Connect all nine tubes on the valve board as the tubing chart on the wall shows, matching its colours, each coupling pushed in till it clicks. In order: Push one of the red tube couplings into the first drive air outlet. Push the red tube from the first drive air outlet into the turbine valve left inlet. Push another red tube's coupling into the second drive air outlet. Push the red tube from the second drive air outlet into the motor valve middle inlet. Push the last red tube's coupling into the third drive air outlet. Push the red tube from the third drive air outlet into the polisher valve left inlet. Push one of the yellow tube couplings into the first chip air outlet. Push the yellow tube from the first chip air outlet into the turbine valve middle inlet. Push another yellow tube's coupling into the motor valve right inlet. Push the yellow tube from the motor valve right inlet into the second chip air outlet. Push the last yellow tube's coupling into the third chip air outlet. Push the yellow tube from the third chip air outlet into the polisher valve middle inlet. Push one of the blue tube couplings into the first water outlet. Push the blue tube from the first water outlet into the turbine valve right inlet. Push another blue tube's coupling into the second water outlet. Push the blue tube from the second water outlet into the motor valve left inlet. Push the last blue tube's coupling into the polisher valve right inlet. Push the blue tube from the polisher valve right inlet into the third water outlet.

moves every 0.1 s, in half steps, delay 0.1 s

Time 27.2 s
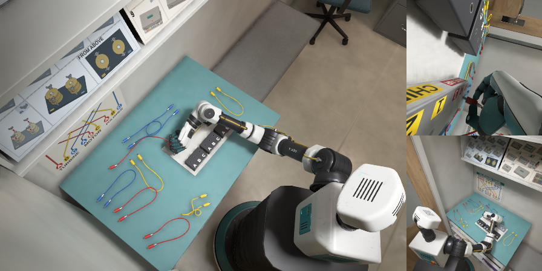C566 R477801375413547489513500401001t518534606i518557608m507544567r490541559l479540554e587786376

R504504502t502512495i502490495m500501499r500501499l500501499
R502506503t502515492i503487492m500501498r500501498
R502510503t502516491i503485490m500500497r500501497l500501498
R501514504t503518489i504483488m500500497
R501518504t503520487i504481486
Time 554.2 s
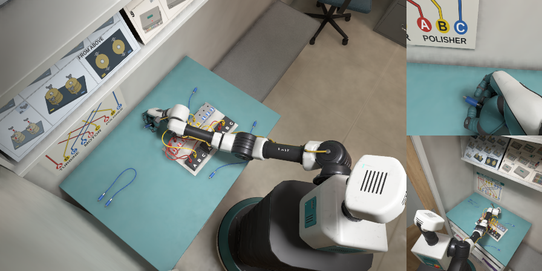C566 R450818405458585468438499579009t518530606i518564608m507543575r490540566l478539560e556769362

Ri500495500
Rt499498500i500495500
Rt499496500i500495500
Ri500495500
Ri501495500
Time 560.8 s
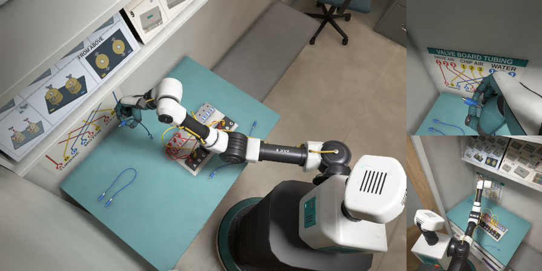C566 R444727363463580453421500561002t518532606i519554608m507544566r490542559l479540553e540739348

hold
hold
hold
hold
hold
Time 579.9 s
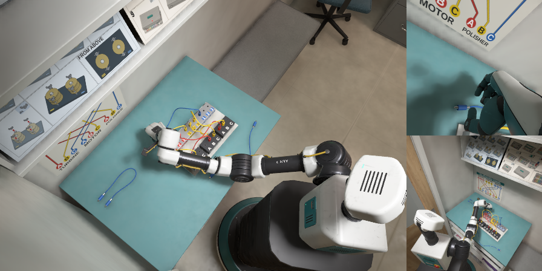C566 R461802380500600500436500577014t517527606i517567608m506543574r490540566l479540559e553773340

R502540499501502497500
R503552501
R502550499
R502540499
R504532498
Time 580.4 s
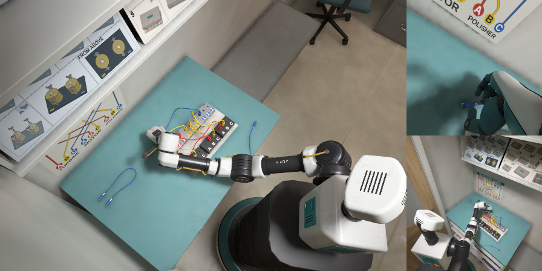C566 R461812380501600500437501578014t517527606i517567608m506543574r490540566l479540559e554774340

R504520498
R501512497
R501504497
R501500497
hold
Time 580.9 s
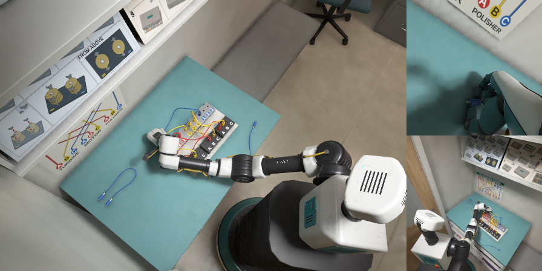C566 R461818380501600500437501578014t517527606i517567608m506543574r490540566l479540559e554775340

hold
R502496499
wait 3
Rt501505500i501495500
R503498496
Ri501495500
Rt500502500i500495500
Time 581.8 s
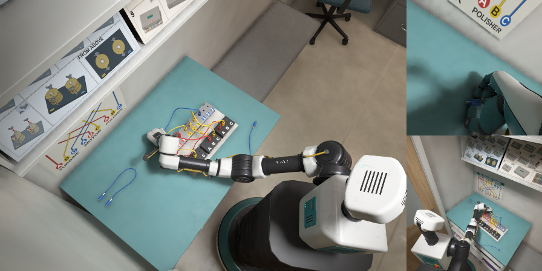C566 R461818380501600500437501578009t518530606i518564608m506543574r490540566l479540559e554775341

Ri500495500
Rt499502500i500495500
R502496499t500499500i500499500
Rt500501499i500498498m500500499r500500499
Rt501503498i501496497m500500497r500500497l500500497
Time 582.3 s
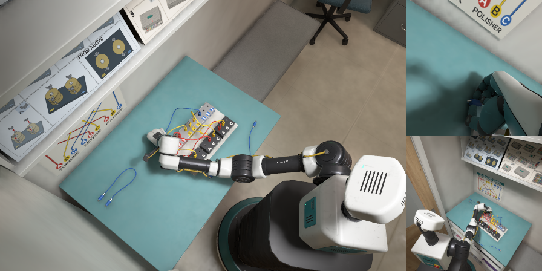C566 R461818380501600500437501578004t517532607i518558608m506543574r490540566l479540559e554775340

R502496499t501505497
Rt500505498i501495498m500500497r500500497l501500497
R502496499m500500497r500500497l501501498
R502496499t499502500i500496499m500500497l501501498
Rt499501500i500497499m500500497r500500497l500500498
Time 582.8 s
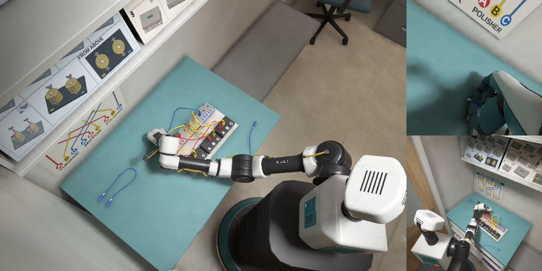C566 R461818380501600500437501578001t518534605i519557607m507543570r490540562l479540556e554775341

Rm500500497r500501498l500500498
R500496500m500501498
R496492502500498500500
R490490507499492503500
R482490512499484503500
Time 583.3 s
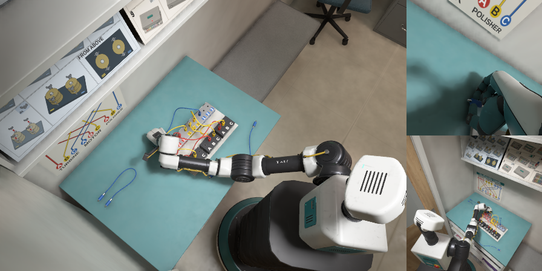C566 R461818381501600500437501578002t518534606i518558608m507544566r490541559l479540553e554774341

R473492517499478503500
R466494521497474504500
R468498522497474504500
R475500518497480504500t500502499i501496498r500501499
R485502510498486501500m500500499l500501499
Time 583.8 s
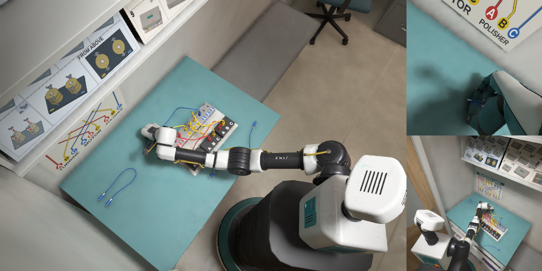C566 R454818386499600498424501565002t518534606i518558608m507544566r490541559l479540553e550767346

Rm500500498r500501498
Rt500501499i500497498m500500499r500501499
R503496496501500502500m500500501l500500501
Rr500500501
hold
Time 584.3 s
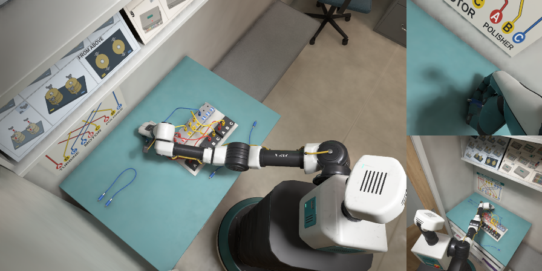C566 R451818387499600497420501560002t518534606i518558608m507544565r490542558l478541553e548763348

hold
hold
hold
R504498495
hold
hold
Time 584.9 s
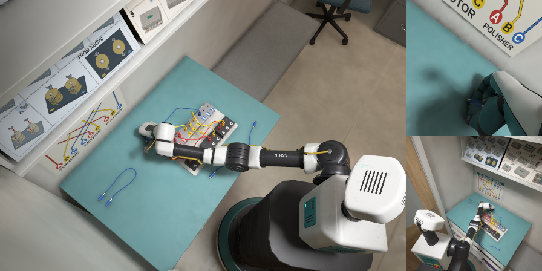C566 R451818387498600497420500560002t518534606i518558608m507544566r490542559l478541554e548763348

hold
Ri500498500
Rt500500501i500499500
Rt500498500i500502500
Rt500495500i500504499
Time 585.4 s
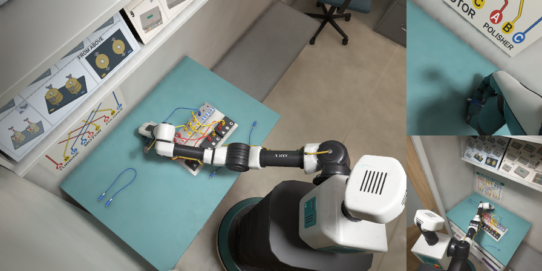C566 R451818387498600497420500560002t518534606i518558608m507544566r490542559l478541554e548763348

Rt500492501i499509500m500500502r500500502l500500501
Rt499493501i499508500m500499505r500500503l501498503
Rt499497500i499505500m500500505r499501503l500499504
Rm500500505r500500502l500500502
Rt500501500r500500502l500500502
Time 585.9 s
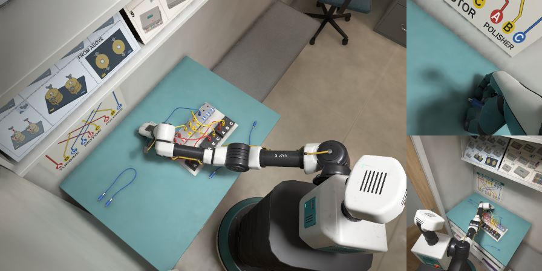C566 R452819387498600497420500560015t517526606i517567608m507544571r490542562l478540557e548763348

Rm500500502r500500502
Rr500500502
Rm500500501r500499501l500500501
Rr500499501
R504494498
R504488498r500499501l501499501
R504484498498500501500
R506484503489500508500r500499501
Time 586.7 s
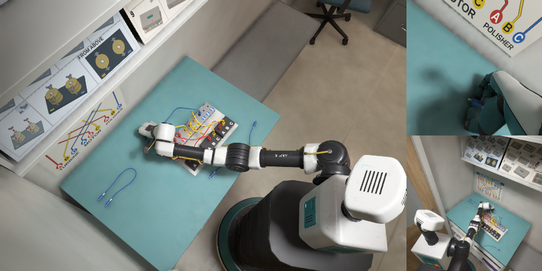C566 R452818387498600497420500560014t517526607i517567608m507544574r490541565l478540559e548764348

R512486509477500517500
R515486515471500522500
R515486515469500523500
R514488513469500523500
R513488511469500523500
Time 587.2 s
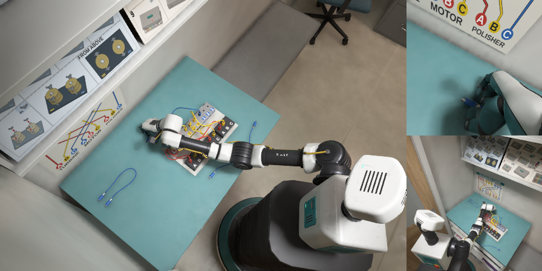C566 R453815389485597480420500560014t517527607i517567608m507544574r490540566l479539560e555772354

R513488511469500523500
R511488512472500520500
R509490509480500513500
hold
hold
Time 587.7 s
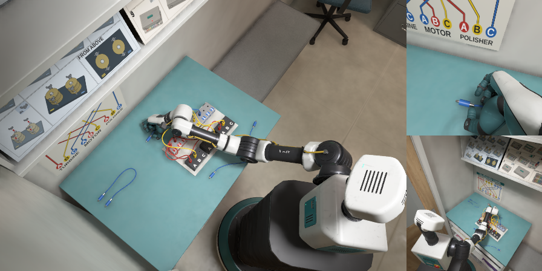C566 R455813391469585458420501560014t517527607i517567608m507544574r490540566l479539560e562778362

hold
hold
hold
R494494489500496500500
R486494483500492500500
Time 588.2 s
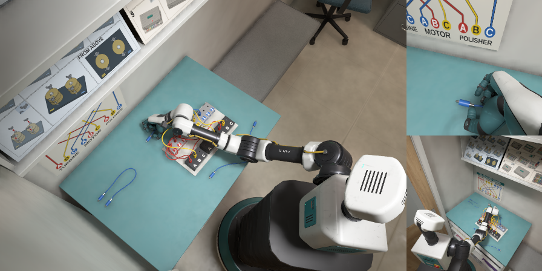C566 R455813391469585457420501560014t517527607i517567608m507544574r490540566l479539560e563778362

R485510481501492502500
R492526486
R498528492
R500518496
R502510499
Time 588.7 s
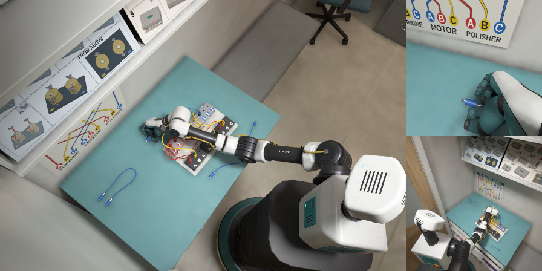C566 R452817388470585456417500556014t517527607i517567608m507544574r490540566l479539560e560775361

R504506498
hold
hold
Rt499501500i500499500
Rt500505500i501495500
hold
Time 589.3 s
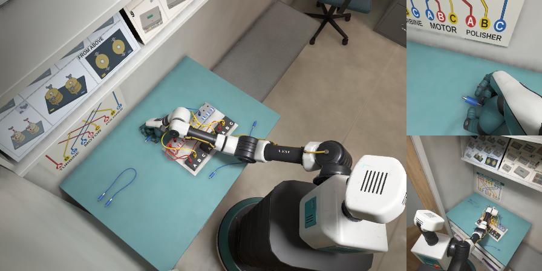C566 R452818388470585456417500556014t518527606i517567607m507544574r490540566l479539560e560775361

Ri500495500
Ri500496500
Ri500496500
Rt499497500i501496500
Ri501496500
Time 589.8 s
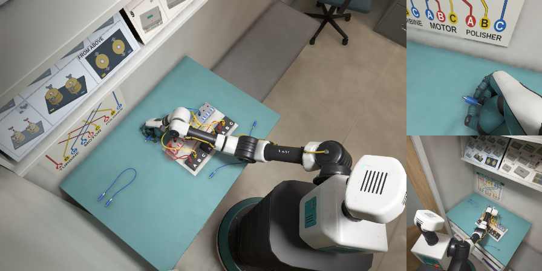C566 R452818388470585456417500556005t519532606i518560607m507544574r490540566l479539560e560775361

Ri500496500
Ri500496501
Ri500496501
Rt499501500i500499500
Rt500504499i501498498m500500499r500500499l500500499
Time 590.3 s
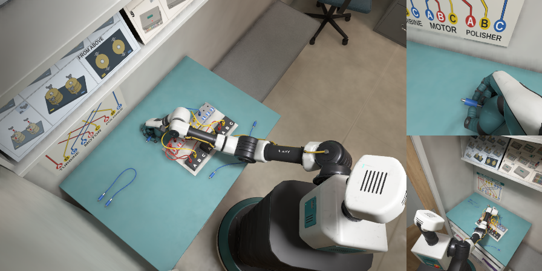C566 R452818389470585456417500556005t518529606i519554608m507544574r490540566l479539560e560775361

Rt500507498i501496497m500500497r500500497l500500497
Rt500507498i501495497l501500497
Ri501494497m500500497r500500497
Rt500505498i501493497m500500497r500500497l501501497
Rm500500497
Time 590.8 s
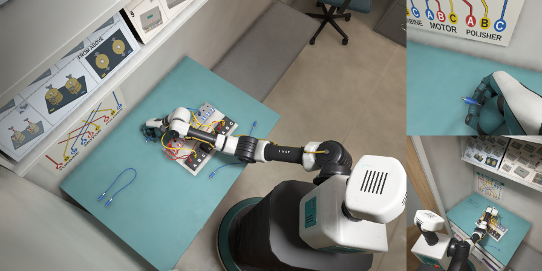C566 R452819388470585456417500556001t518533606i519555608m507544571r490540562l479539557e560775361

Rt500505498i501492497m500500497r500500497
Rm500500497r500500497l500500498
R504496498
R504480498t500506497m500500497r500501498l500500498
R504458498502498499500
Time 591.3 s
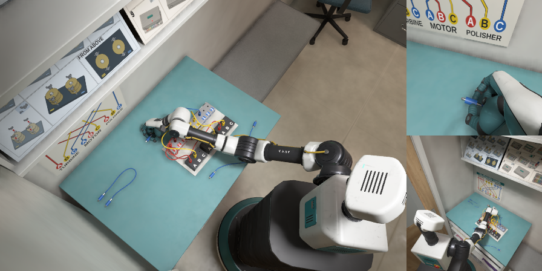C566 R452818388470585456417500556001t518533607i519556609m507544566r490540558l479540553e560775361

R504426498504494503500t499504498i501493497m500500497r500501499l500501499
R505402502508488507500t499502498i501495497m500501499r499502499
R511382503519476515500m500500501r499501500l500501501
R520372503527464522500i501494497m500500502r500501501
R530372500535456527500m500500502
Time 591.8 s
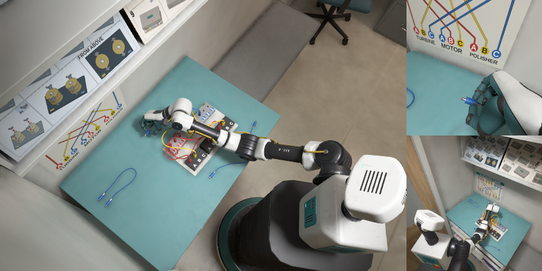C566 R453797389469587461412490546002t518533606i518556609m507544564r490542557l478541552e561775363

R540376494536454528500t500503498i501493496
R551388486538454529500r500500499
R562402480540454528500t501504498i502492496m500500498l500500499
R574420474541454526500t501505497i502491495r499501498l500501498
R585434468544454522500
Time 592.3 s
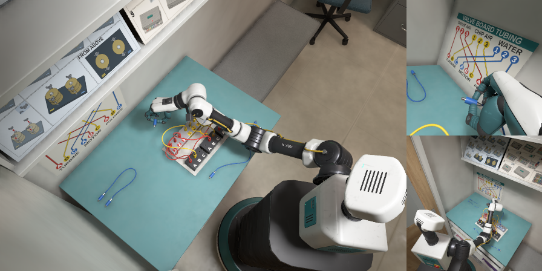C566 R464770388460589477409459502002t518533606i519556609m507545565r490542558l478541552e569777373

R594454463544454519500t500506497
R598468459545454517500m500501499
R599482456546456514500
R594490456548458513500
R586498461549458515500
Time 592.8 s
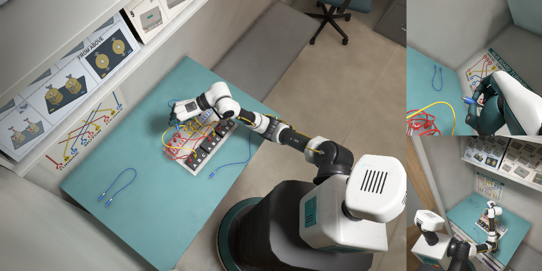C566 R487762380452587496424456452002t519533607i519555609m507545563r490543556l478542551e587780388

R577506466550460516500
R562518471551462518500
R550534475550464521500
R540560476548466526500
R532584476544470531500t500505497r500500499
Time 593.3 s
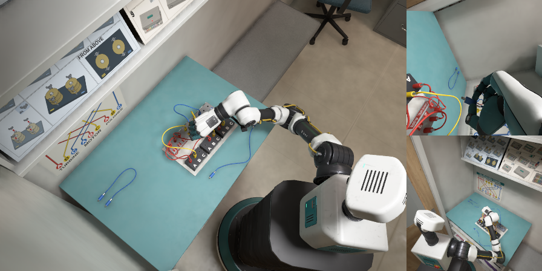C566 R503766374436576515452476416002t519533607i519555609m507546563r490543556l478542551e608775400

R529596478537476530500t500503498i501494497
R527594479529482528500t499502498i500495497m500499502r500500501l501499501
R527578483521490523500m500499503r500499502l501499502
R523558488516494517500r500499503
R514530492509498509500
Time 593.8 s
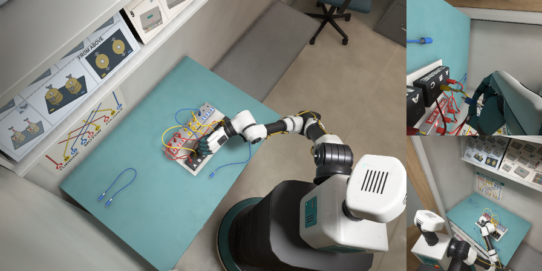C566 R510787369418554520470491405001t518533607i518555609m507544565r490542558l479541552e629781396

hold
hold
hold
hold
Rm500500501l500500501
R496500497
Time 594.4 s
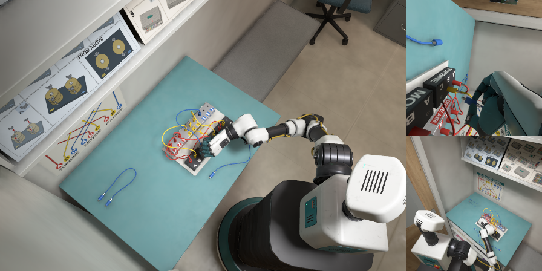C566 R511790369417551521471493405001t518533607i518555609m507544566r490542559l479541553e633783394

R494500497
hold
hold
hold
R499508498506500508500
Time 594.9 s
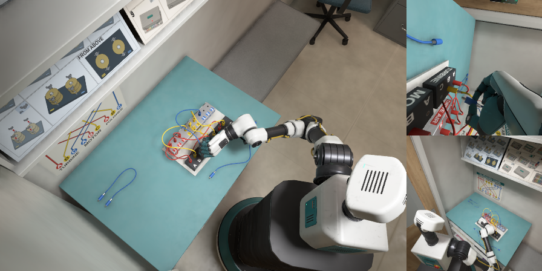C566 R510790369417552521471493405001t518533607i518555609m507544566r490542559l478541554e632784393

R498518501513500516500
R498524501515500519500
R497524499515500519500
R496526500
R496526500503500505500
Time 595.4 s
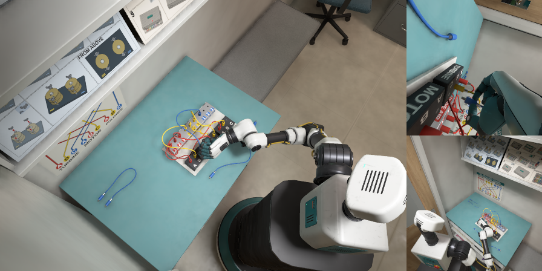C566 R509795370411538526472498404001t518533607i518555609m507544566r490542559l478541554e635789386

R496522502
R496516500
hold
hold
hold
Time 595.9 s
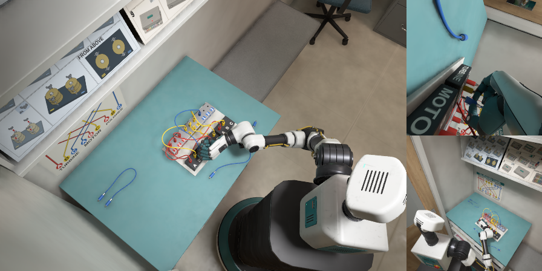C566 R508799370411537526472498404001t518533607i518555609m507544566r490542559l478541554e636792382

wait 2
R497498499
R493500499
R495502498
R496504497
R499504498
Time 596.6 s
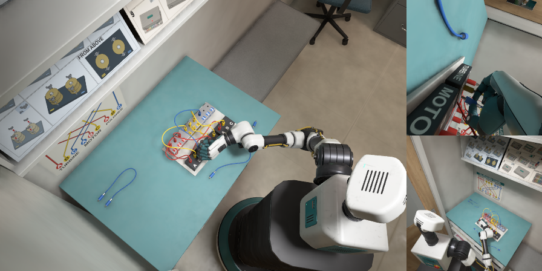C566 R508800371411537526472498404001t518533607i518555609m507544566r490542559l478541554e635792382

R501504497
R504502498
R505502497
R509502495
R509502495
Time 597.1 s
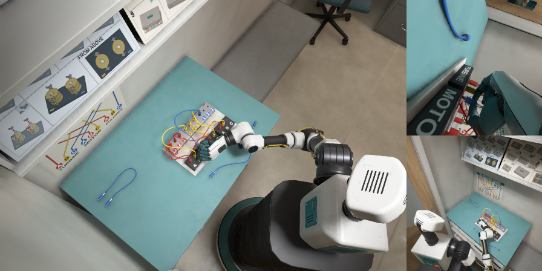C566 R508801370411537526472498404001t518533607i518556609m507544566r490542559l478541554e635792382

Rt501503498i501494497
R501500497i501493497m500500499r500500499l501500499
R501500497t501504497m500500498r500501498
Rt501505497i502492496l500501498
Ri502492495m500500498r500501498
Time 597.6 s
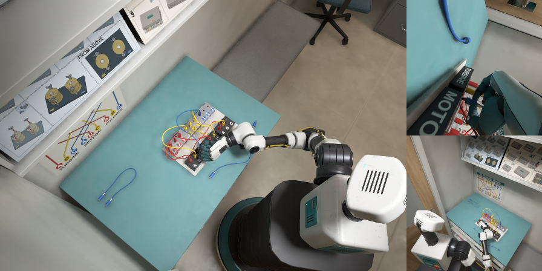C566 R509801370411537526472498404001t518533607i518555609m507544565r490542558l479541553e637792382

Rt501506497i502491495
Rl500500499
Rt501511494i502487492l501500500
Rt503519488i504480485m500500501r500500501l501499501
R499502498t504525482i506475479l501500500
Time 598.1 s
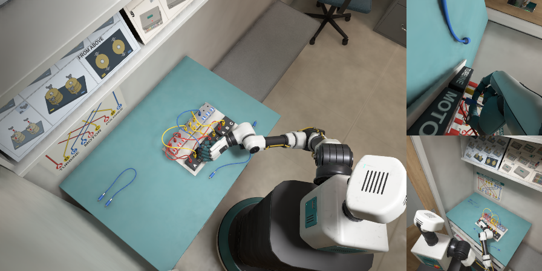C566 R509801370411537526472498404001t518533607i519555609m507544564r490543557l478542551e637792382

R499502498m499500500r500500499
R499506498t504526482i506474479
R500510500i507474478m500501499l500500499
R500514500
R501518502
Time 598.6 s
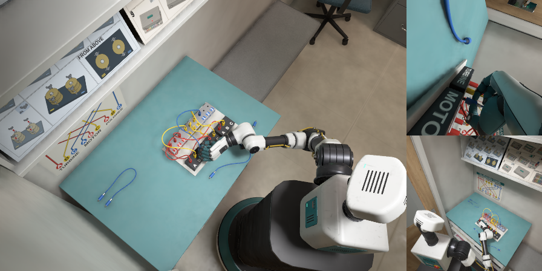C566 R509802370410536526472498404001t518534607i518556610m506545564r490543556l478542551e637792381

R501520502
R502522504
R504524503
R504522503
R502518504
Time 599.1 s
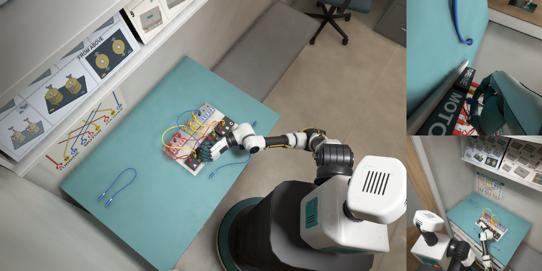C566 R510803370410536526472498404001t516535606i518556610m507545563r490543556l478542551e637792381

R499514503
R497514504
hold
hold
R499514503
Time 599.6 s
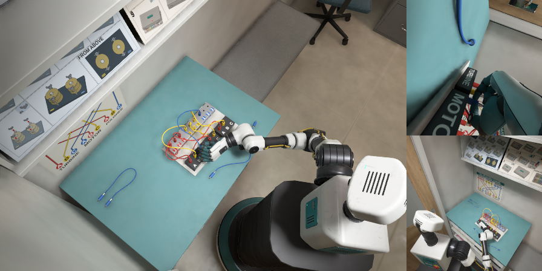C566 R509804370410536526472498404000t516535606i518556610m507545563r490543556l478542551e637792381

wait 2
R499506503t503516491i504482488
R499498503t501503499i501496499
R499496503t500498500i500501500
R501494502t500496501i500504500
R512492498t500494501i499507499m500499502r500499501l500499501
R527486490t500497500i499505498m500499505r500497503
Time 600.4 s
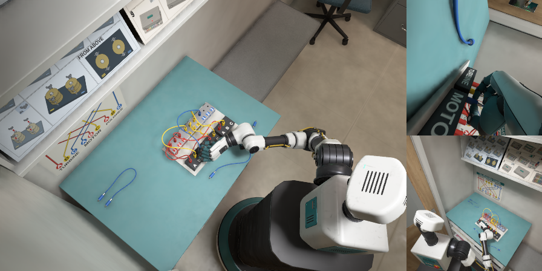C566 R510804371411537526472498404003t516534607i518559610m507545563r490543556l478542551e637792382

R544482485t501500499i499503497m500498507r500498506l501498505
R556478481t501502499i500499498m500499507r500499504l501499504
R558480480i500498500m500500506r500500503l501498504
R549484481r500500502l500500504
R529490487i500499500r500500502l500500504
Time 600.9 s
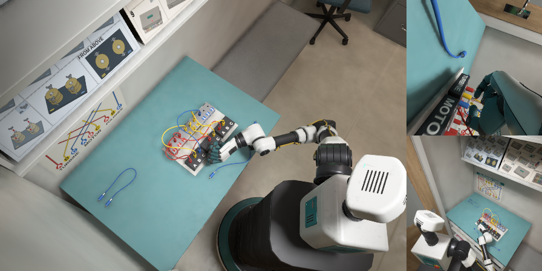C566 R521800368411537526472498404006t517532606i518563608m507543572r490540561l479539556e648782389

R510494493r500500502
Rr500500502
Rr500500502
Rr500500502
R505490497t500494500i499505500
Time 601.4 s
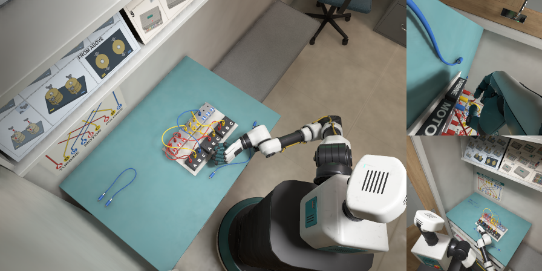C566 R524799367411537526472498404005t517532606i518562608m507544574r490540565l479539559e652779390

R517476493500502500500
R528466489498502501500
R517450489494506506500
R483424493483514516500
R448400505474522523500
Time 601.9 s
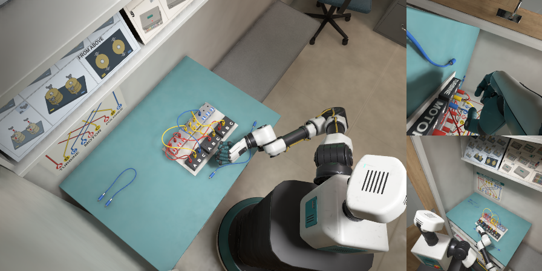C566 R529793366411536527470496405013t517527606i517567608m507544574r490540566l479539560e654770396

R431388515469528526500
R424390527466530525500
R418402542461532521500
R409418555458530516500
R401438565457530509500
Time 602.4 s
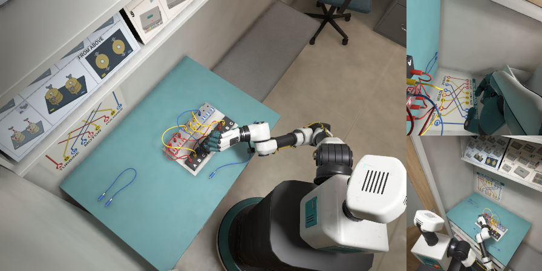C566 R513767372412528539453465419014t517527606i517567608m507544574r490540566l479539560e639789385

R394458573456528503500
R388474574452526499500
R388488571448524496500
R394500560443522495500
R405508540437520493500
